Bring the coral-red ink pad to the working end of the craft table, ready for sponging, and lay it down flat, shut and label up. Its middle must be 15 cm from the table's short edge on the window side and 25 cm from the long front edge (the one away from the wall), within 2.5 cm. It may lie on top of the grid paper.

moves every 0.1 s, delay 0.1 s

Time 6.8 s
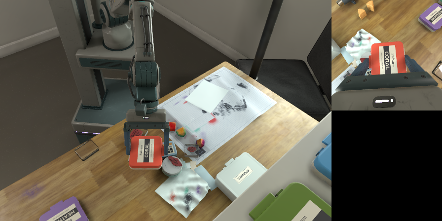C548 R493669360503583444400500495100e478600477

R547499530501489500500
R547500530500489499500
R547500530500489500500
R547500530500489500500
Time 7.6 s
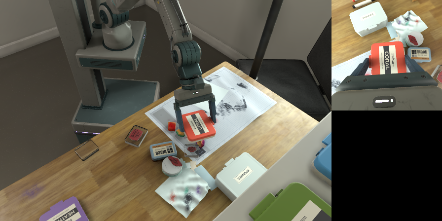C548 R534669386521583448407500463100e487592492

R547499530500489500500
R547500530500489500500
R546501530500489499500
R546501531500489499500
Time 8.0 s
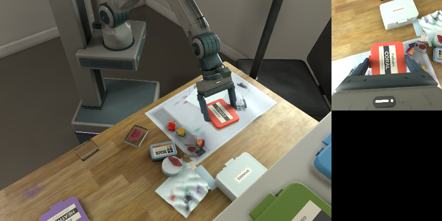C548 R554669399529583452415500448100e491592497

R546503531500489500500
R546507530500489500500
R542514527500489500500
R536520523500489500500
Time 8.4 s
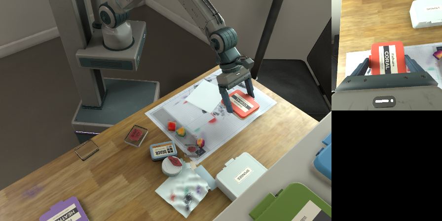C548 R573672411536583457424500435100e497595499

R526524517500490500500
R514524510500492499500
R505518504
R501512501500498500500
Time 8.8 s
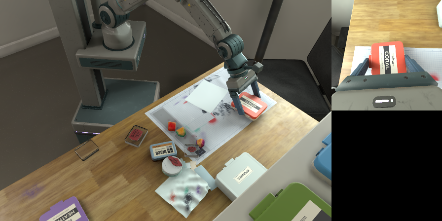C548 R580682416541583462432500427100e499599497

R500507501
R500504500
hold
hold
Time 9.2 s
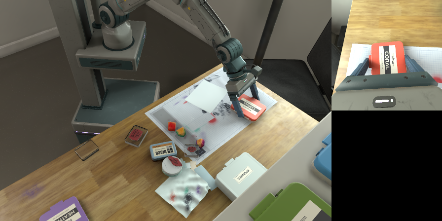C548 R580684416542583462433500426100e500600496

R500501500500501500510
hold
hold
hold
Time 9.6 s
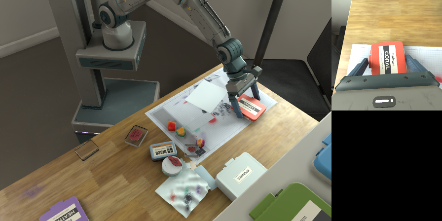C548 R580684416541583462432500427110e500600496

R498498501
R495492504
R491482508
R486471513
R482463516
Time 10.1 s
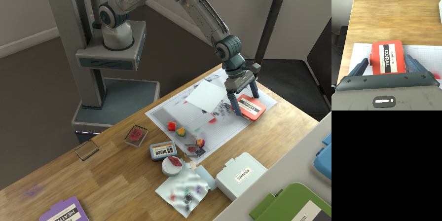C548 R578679419541583462432500427110e496594500

R481461518
R483466516
R488475511
R493486506
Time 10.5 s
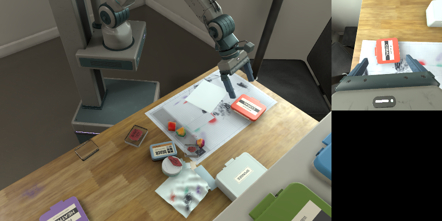C548 R570664426541583462432500427110e488583507

R497495503
hold
hold
hold
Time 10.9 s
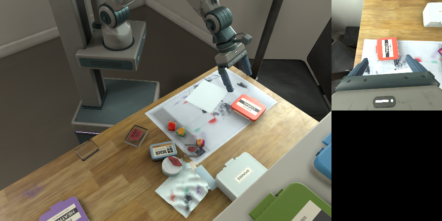C548 R569661427541583462432500427110e487582508

hold
hold
hold
hold
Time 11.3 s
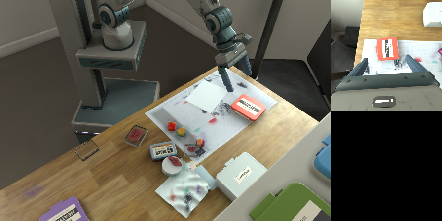C548 R569661427541583462432500427110e487582508

hold
hold
hold
hold
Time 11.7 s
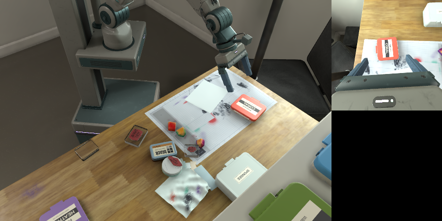C548 R569661427541583462432500427110e487582508

done
